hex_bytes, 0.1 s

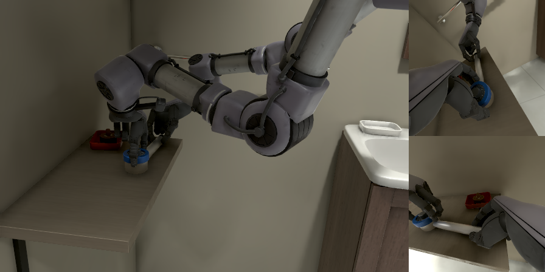R -109 395 1011, -15 71 -69, -98 0 21, 14, tips 15 31 124, 21 58 125, 5 61 125, -12 43 56, -28 41 51. L -141 372 855, 1 100 0, 0 0 -100, 69, tips 15 -5 124, 24 -88 125, 5 -88 126, -11 -40 66, -27 -38 59. Base. Camera 415, 2 35 94, 100 -4 0

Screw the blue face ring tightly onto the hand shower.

800800800800800800FE98008008008008008008008008008008008008008008007FF8097FB7F97FD6AE4AE800800800800800800800800800800800800800800800800800800
